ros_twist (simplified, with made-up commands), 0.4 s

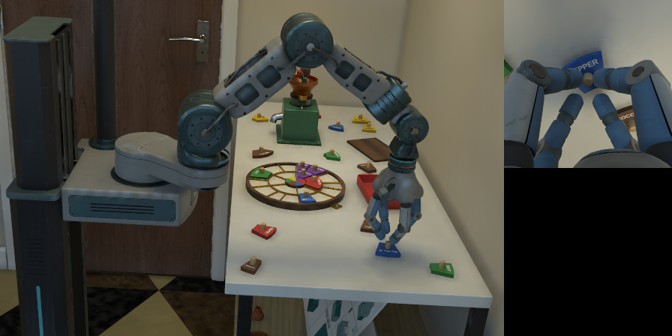R 622 -64 51, -1 1 -100, -25 97 1, 23, tips 0 -21 157, 21 0 157, 0 21 157, -21 0 157. Base. Camera 261 -1421 783, 3 92 -40, 100 0 6

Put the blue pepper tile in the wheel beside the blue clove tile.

twist: {linear: {x: -0.001, y: -0.001, z: -0.008}, angular: {x: 0.00, y: 0.00, z: 0.00}}
gripper: {position: 0.023}
thumb: {thumb_x: 0.000, thumb_y: 0.000, thumb_z: 0.000}
index: {index_x: 0.000, index_y: 0.000, index_z: 0.000}
middle: {middle_x: 0.000, middle_y: 0.000, middle_z: 0.000}
ring: {ring_x: 0.000, ring_y: 0.000, ring_z: 0.000}
cmd_vel: {linear: {x: 0.000, y: 0.000}, angular: {z: 0.000}}
